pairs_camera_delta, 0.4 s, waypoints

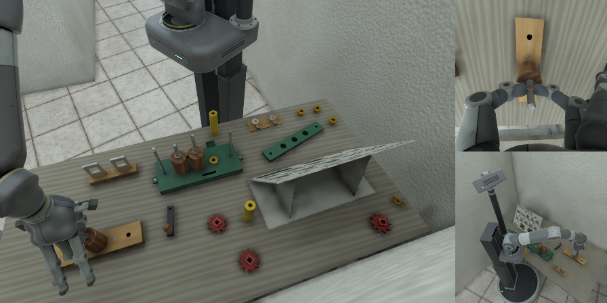R -397 233 636, 2 61 79, 30 76 -58, 7, tips 0 -18 157, 30 122 159, 0 12 159, -30 123 159. Base. Camera 781, 0 -56 -83

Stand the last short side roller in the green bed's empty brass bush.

position x=+0 y=-14 z=-21 grip=-7 thumb thumb_x=+0 thumb_y=+11 thumb_z=-5 index index_x=+0 index_y=-12 index_z=+10 middle middle_x=+0 middle_y=-16 middle_z=-9 ring ring_x=+0 ring_y=-14 ring_z=+10 | base forward=+0 left=+0 turn_left=+0.0
